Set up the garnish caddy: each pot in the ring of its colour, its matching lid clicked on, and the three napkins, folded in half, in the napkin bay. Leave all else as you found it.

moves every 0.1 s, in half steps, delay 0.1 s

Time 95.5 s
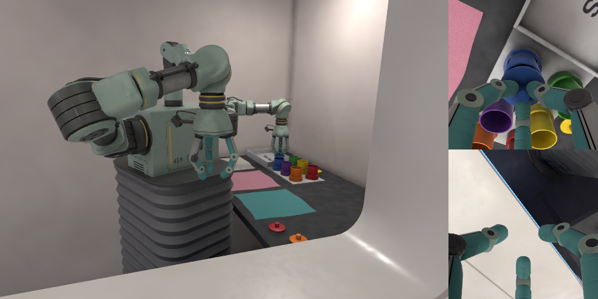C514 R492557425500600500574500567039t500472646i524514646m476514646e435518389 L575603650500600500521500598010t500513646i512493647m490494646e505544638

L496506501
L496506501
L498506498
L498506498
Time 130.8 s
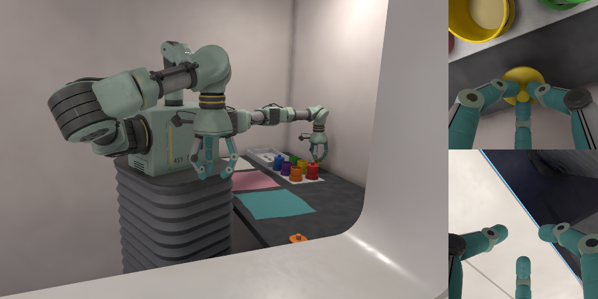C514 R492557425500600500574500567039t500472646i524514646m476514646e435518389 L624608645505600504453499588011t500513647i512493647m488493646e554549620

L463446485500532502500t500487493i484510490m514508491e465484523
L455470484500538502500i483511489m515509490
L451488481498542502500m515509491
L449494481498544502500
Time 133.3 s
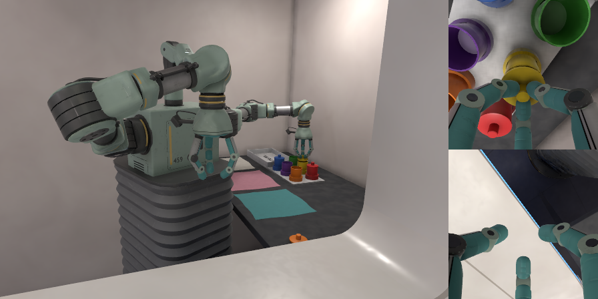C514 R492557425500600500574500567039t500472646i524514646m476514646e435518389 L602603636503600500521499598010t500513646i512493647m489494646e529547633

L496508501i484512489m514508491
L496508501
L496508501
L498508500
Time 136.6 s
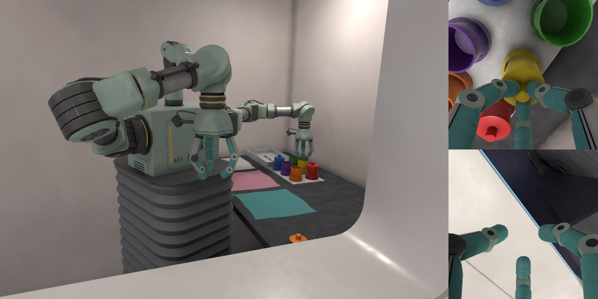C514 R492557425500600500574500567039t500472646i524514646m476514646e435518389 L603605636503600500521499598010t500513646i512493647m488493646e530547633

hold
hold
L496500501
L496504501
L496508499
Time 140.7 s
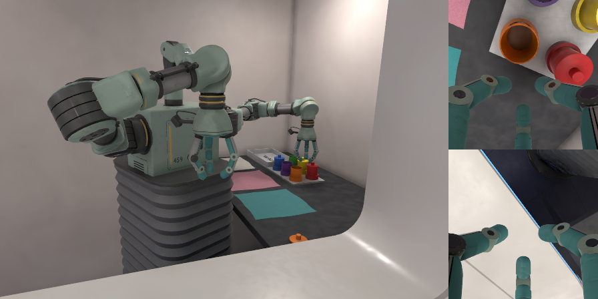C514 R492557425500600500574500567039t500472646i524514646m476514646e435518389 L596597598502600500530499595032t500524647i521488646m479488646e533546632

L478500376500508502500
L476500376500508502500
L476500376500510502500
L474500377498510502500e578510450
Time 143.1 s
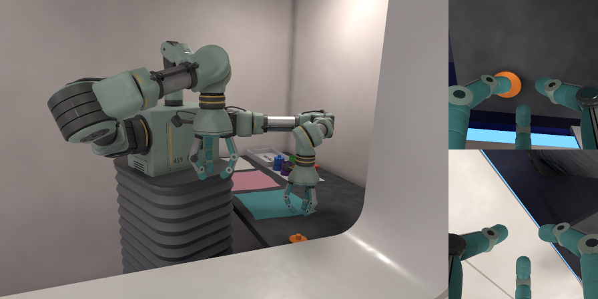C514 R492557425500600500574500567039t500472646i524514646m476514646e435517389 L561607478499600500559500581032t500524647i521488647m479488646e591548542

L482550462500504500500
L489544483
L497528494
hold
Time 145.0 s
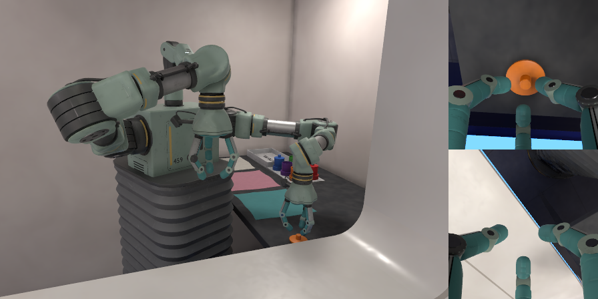C514 R492557425500600500574500567039t500472646i524514646m476514646e435517389 L557616469499600500561500579032t500524647i521488647m479488646e590553531

L500508502
L500508502
L502508502
L502508502
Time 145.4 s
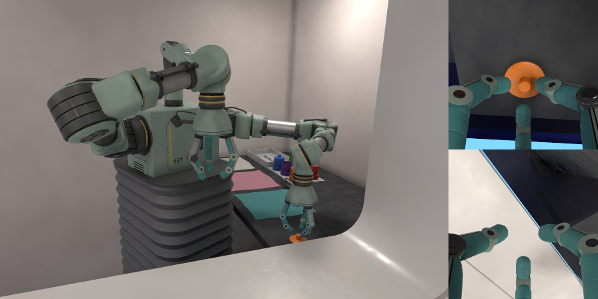C514 R492557425500600500574500567039t500472646i524514646m476514646e435517389 L558618469499600500561500579032t500524647i521488647m479488646e590554532

L500508502
L500508502
L498510502
L498510502
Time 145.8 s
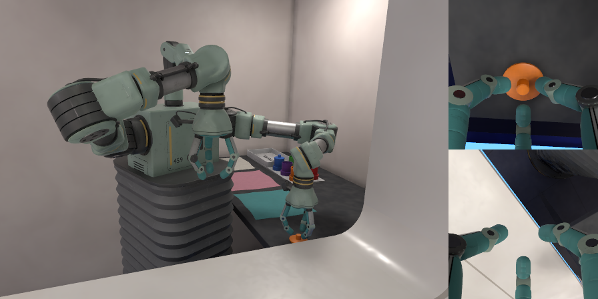C514 R492557425500600500574500567039t500472646i524514646m476514646e435517389 L558620469499600500561500579032t500524647i521488647m479488646e590555532

L498508500
L498508500
L498508500
L498508500
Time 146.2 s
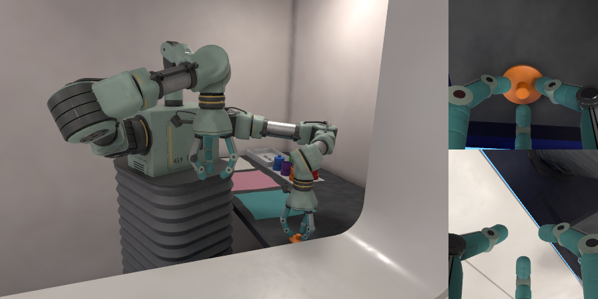C514 R492557425500600500574500567039t500472646i524514646m476514646e435517389 L558622469499600500561500579032t500524647i521488647m479488646e590556532

L498508500
hold
L498502502
L498498502
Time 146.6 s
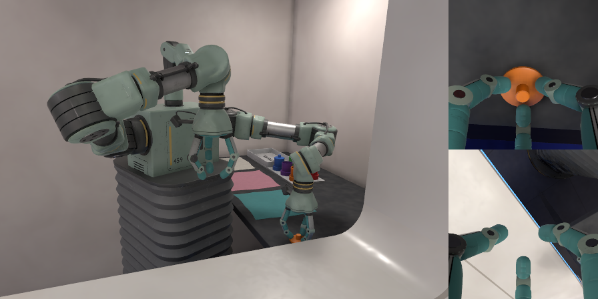C514 R492557425500600500574500567039t500472646i524514646m476514646e435517389 L558623469499600500561500579032t500524647i521488646m479488646e590557532

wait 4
Lm500500501
Lt500495500i496503500m504502500
hold
Lt500495500i496503500m505503500
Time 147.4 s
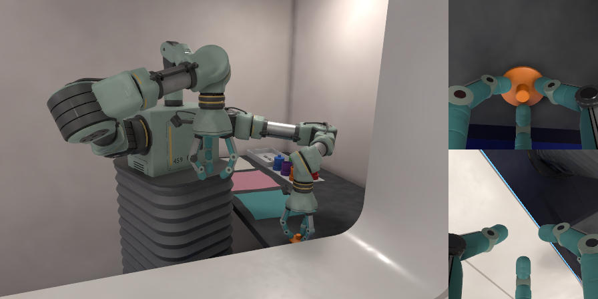C514 R492557425500600500574500567039t500472646i524514646m476514646e435517389 L558623469499600500561500579029t500522647i519489647m480489647e590557532

Lt500495500i495502500m504502500
Lt500495500i496502500m504502500
Lt500495500i495502500m504502500
Lt500495500i495503500m504503500
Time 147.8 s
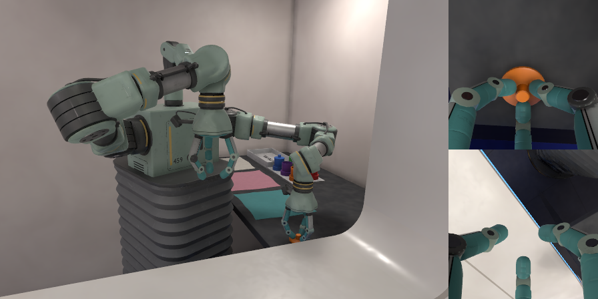C514 R492557425500600500574500567039t500472646i524514646m476514646e435517389 L558623469499600500561500579017t500516647i515492647m485491647e590557532

Lt500495500i495503500m504503500
Lt500501500i500501500m504503500
Lt500497498i496503497m504502498
Lt500492496i490506494m509505495
Lt500486493i483509490m514508491
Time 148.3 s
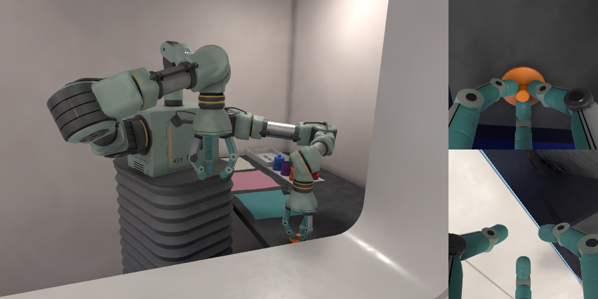C514 R492557425500600500574500567039t500472646i524514646m476514646e435517389 L558623469499600500561500579013t500515647i513493647m488493647e590557532

Lt500486493i482510490m515508491
Lm515508490
Li483510490
hold
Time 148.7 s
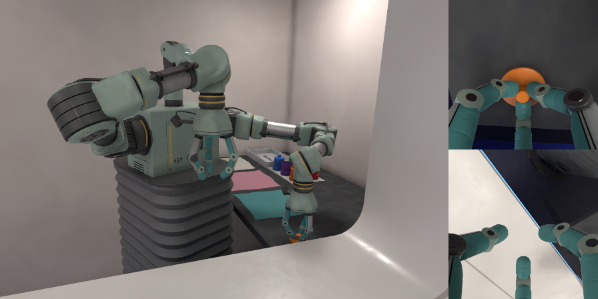C514 R492557425500600500574500567039t500472646i524514646m476514646e435517389 L558623469499600500561500579010t500513646i512493647m489494646e590557532

hold
L498484500
L498468500
L498444502
L499426508
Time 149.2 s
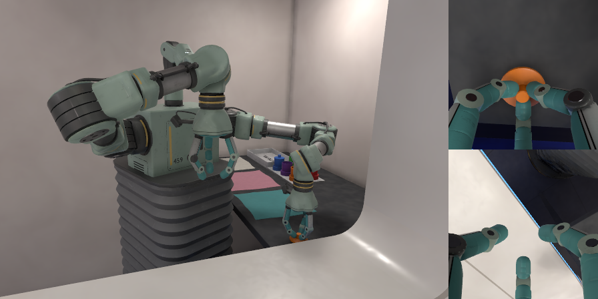C514 R492557425500600500574500567039t500472646i524514646m476514646e435517389 L558621469499600500561500579010t500513646i512493647m489494646e590556532

L508414529500496498500
L518412554500494498500
L529428585500490500500
L536450606500490500500
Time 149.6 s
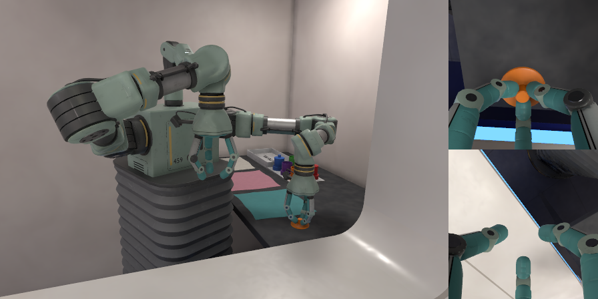C514 R492557425500600500574500567039t500472646i524514646m476514646e435517389 L560609473500600500560500580010t500513646i512493647m489494646e591549536

L540468617500488500500
L542476621500488500500
L542480621500488500500
L542480621500488500500
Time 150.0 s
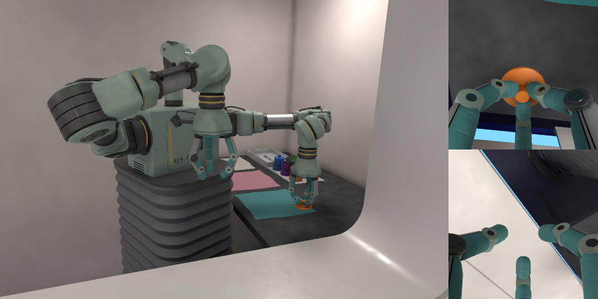C514 R492557425500600500574500567039t500472646i524514646m476514646e435517389 L567602491500600499555501584010t500513646i512493647m489494646e591545557

L540480621500488500500i484511490
L538480622500488500500
L535482624502488500500
L533484625502488500500
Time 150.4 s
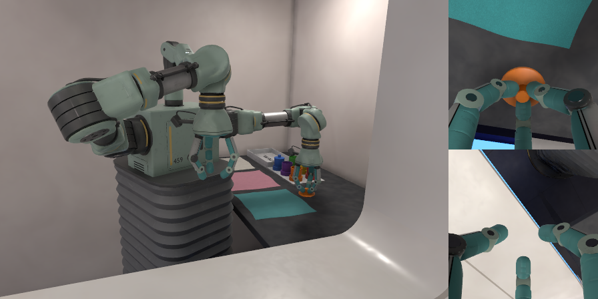C514 R492557425500600500574500567039t500472646i524514646m476514646e435518389 L574599511500600499549501587010t500513646i512493647m489494646e585545581

L529486625502488498500
L525488626502488498500
L521490628500488500500
L519490629500488500500e409518596
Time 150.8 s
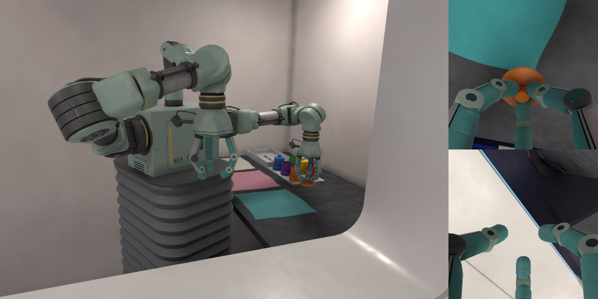C514 R492557425500600500574500567039t500472646i524514646m476514646e435518389 L580597531500600499543501590010t500513646i512493647m489494646e573546602

L515492629500488500500e406520589
L513494628502488500500e409516580
L509496628502488500500e407512570
L507498628502490500500e403506567
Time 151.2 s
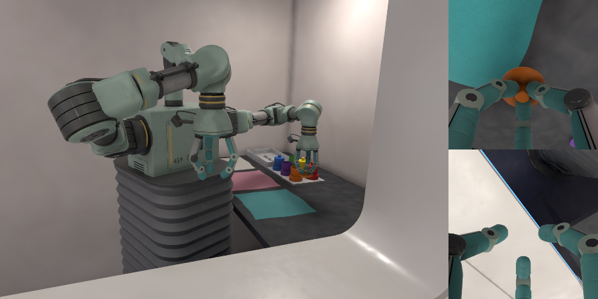C514 R492557425500600500574500567039t500472646i524514646m476514646e435518389 L583596553500600499537501593010t500513646i512493647m489494646e557549618

L505498631502490500500e407500556
L505496631502490500500e408496550
L505498631502490500500
L505496631500488498500
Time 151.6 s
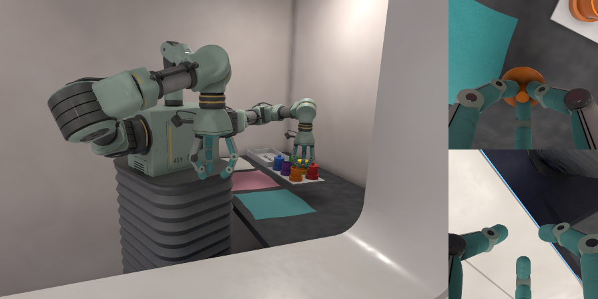C514 R492557425500600500574500567039t500472646i524514646m476514646e435518389 L585596574500600499531501595010t500513646i512493647m489494646e541550628

L505498629500488498500
L505500627502490500500
L503504613502492500500i484512490m514507492
L502512593502492500500e463498511
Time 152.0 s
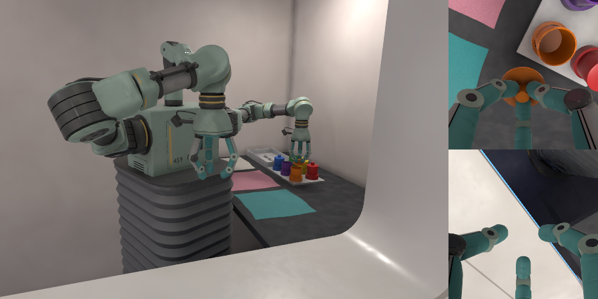C514 R492557425500600500574500567039t500472646i524514646m476514646e435518389 L587597596500600499525501597010t500513646i512493647m489494646e528548634

L501524561e477514505
L499530535
L498524514
hold
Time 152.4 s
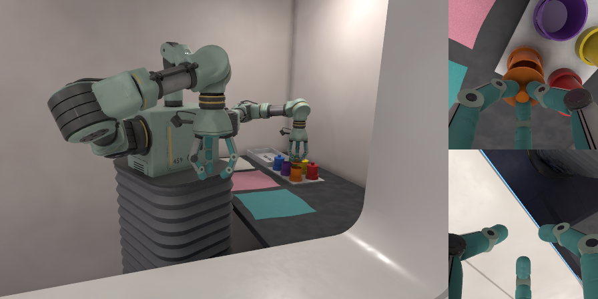C514 R492557425500600500574500567039t500472646i524514646m476514646e435518389 L588600608500600499522501598010t500513646i512493647m489494646e523549635

L498502500
hold
hold
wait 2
L496496499
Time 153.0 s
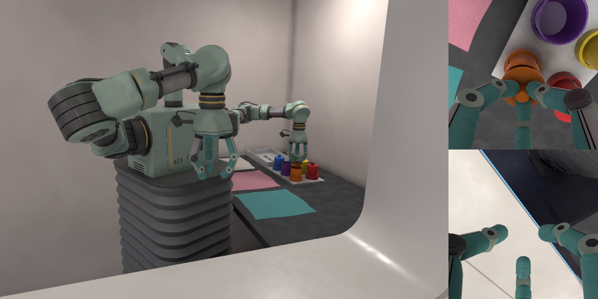C514 R492557425500600500574500567039t500472646i524514646m476514646e435518389 L588602609500600500521500598010t500513646i512493647m489494646e523550635

L495496497
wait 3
L498498500
L498500500
L498502500
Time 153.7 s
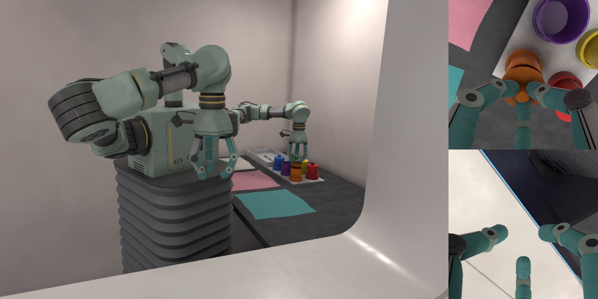C514 R492557425500600500574500567039t500472646i524514646m476514646e435518389 L588602608500600500521500598010t500513646i512493647m489494646e523550635

L498504500
L498506500
L498506500
L498506500
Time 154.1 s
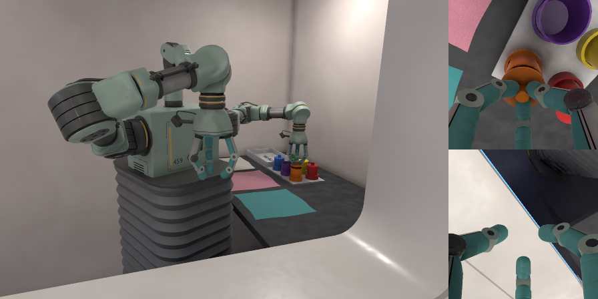C514 R492557425500600500574500567039t500472646i524514646m476514646e435518389 L588603608500600500521500598010t500513646i512493647m489494646e523550635

L498506500
L498506500
L498506500
L496506501
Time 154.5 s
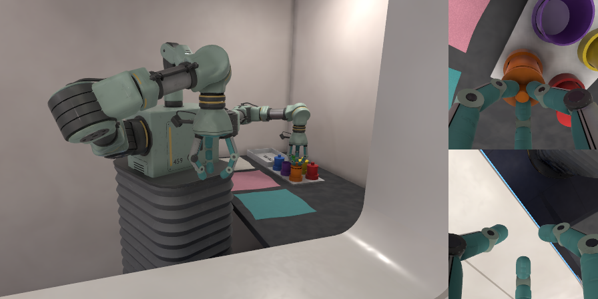C514 R492557425500600500574500567039t500472646i524514646m476514646e435518389 L588605608500600500521500598010t500513646i512493647m489494646e523551635

L496506501
L496506501
L498506500
L498496500
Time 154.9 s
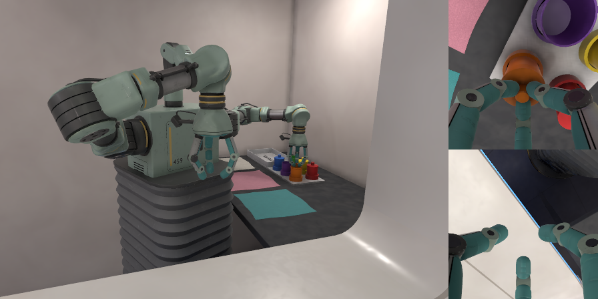C514 R492557425500600500574500567039t500472646i524514646m476514646e435518389 L588606608500600500521500598010t500513646i512493646m489494646e523551635

hold
hold
hold
hold
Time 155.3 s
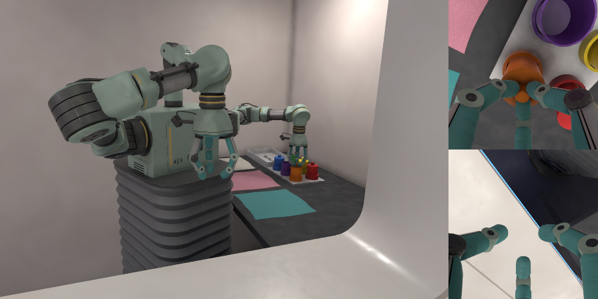C514 R492557425500600500574500567039t500472646i524514646m476514646e435518389 L588606608500600500521500598010t500513646i512493646m489494646e523551635

hold
L496498501
L496502501
L496508501
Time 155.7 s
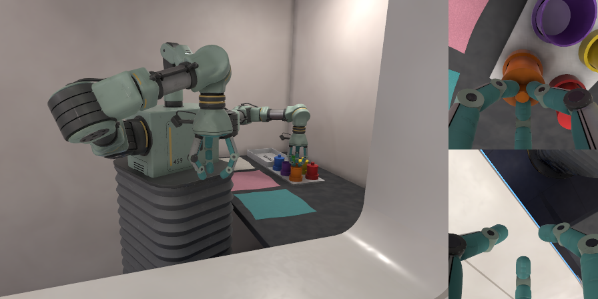C514 R492557425500600500574500567039t500472646i524514646m476514646e435518389 L588606608500600500521500598010t500513646i512493647m489494646e523551635

L496512501
L496514501
L498516500
hold
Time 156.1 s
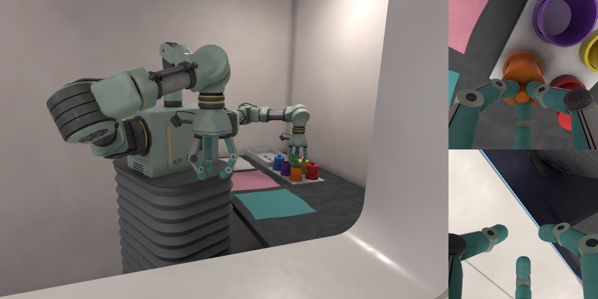C514 R492557425500600500574500567039t500472646i524514646m476514646e435518389 L588606608501600500521500598010t500512646i512493646m489494646e523551635

L498516500i483510490m515509491
hold
L498516500
hold
L498518502
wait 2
L498502502
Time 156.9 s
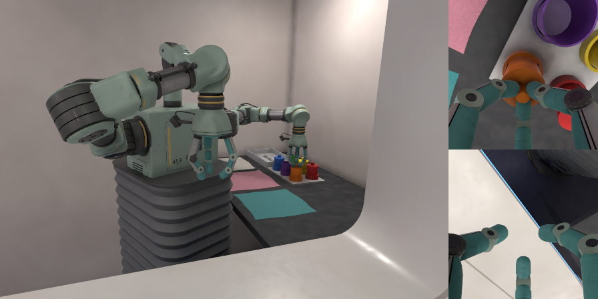C514 R492557425500600500574500567039t500472646i524514646m476514646e435518389 L588606608501600500521500598010t500513646i512493646m489494646e523552635

hold
L498498500
L498492500
L496486501
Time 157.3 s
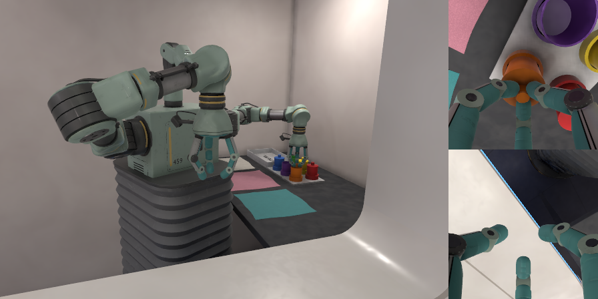C514 R492557425500600500574500567039t500472646i524514646m476514646e435518389 L588606608500600500521500598010t500513646i512493646m488494646e523551635

L496480501
L496482499
hold
hold
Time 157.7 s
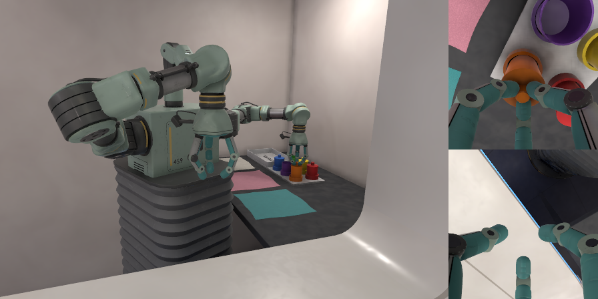C514 R492557425500600500574500567039t500472646i524514646m476514646e435518389 L588604608500600500521500598010t500513646i512493646m488494646e523550635

L498496500
hold
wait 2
L496500501
L496506501
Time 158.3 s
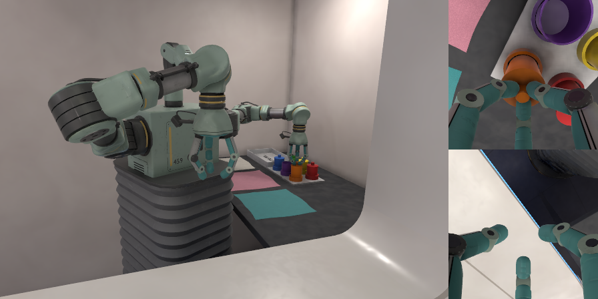C514 R492557425500600500574500567039t500472646i524514646m476514646e435518389 L588604608500600500521500598010t500513646i512493646m488494646e523550635

L498510500
L498510500
L498506500
hold
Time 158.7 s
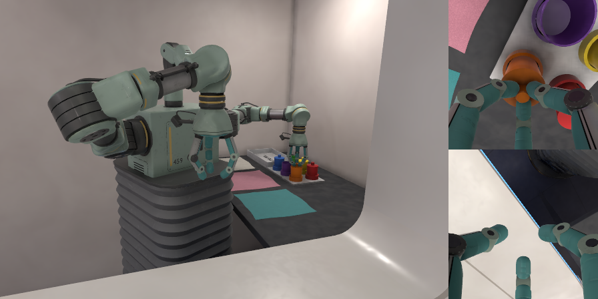C514 R492557425500600500574500567039t500472646i524514646m476514646e435518389 L588606608500600500521500598010t500513646i512493646m488494646e523550635

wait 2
Lt500493497i492506496m508504496
Lt500500501i499500500m501500500
Lt500502500i501499500m499499500
Lt500503500i502499500m498499500
Lt500504499i503498499m497498499
Lt500508500i507496500m493496500
